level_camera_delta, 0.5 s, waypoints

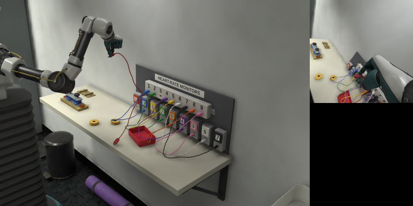R -215 461 1655, -1 97 25, 28 -24 93, 0, tips 15 36 124, 16 56 125, 7 45 63, -10 42 56, -22 42 51. Base. Camera 1829, 0 41 91, 100 -1 0

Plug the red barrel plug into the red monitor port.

R477464515511492498500t503530486i506473485m500500500r500500500l500500500 B500500500
